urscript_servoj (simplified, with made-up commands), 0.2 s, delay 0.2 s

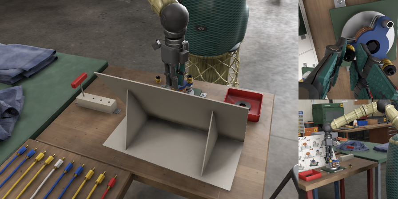R joints 133 9 45 86 139 67 165, 787 44 115, 1 0 -100, -89 45 -1, 17. Torso joints 425. Camera 1534 290 658, -71 -34 -62, -38 92 -7
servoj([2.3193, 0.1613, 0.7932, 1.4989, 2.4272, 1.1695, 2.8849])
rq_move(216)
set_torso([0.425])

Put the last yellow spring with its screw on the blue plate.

rq_move(186)
